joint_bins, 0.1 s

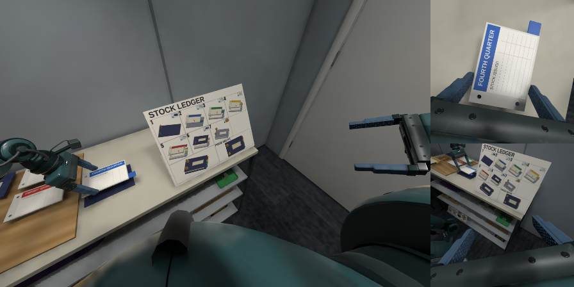R joints -35 45 74 122 -62 93 -63, 277 -411 272, 57 64 -52, 82 -50 28, 110. L joints 43 63 -46 88 -92 77 -56, 480 360 58, 12 -33 -94, -94 -33 -1, 104. Torso joints 390. Base. Camera 109 -17 520, 70 -15 -70, -21 -98 0

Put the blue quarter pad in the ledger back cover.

128 128 128 128 128 128 128 255 127 129 128 128 129 128 127 220 128 128 128 128
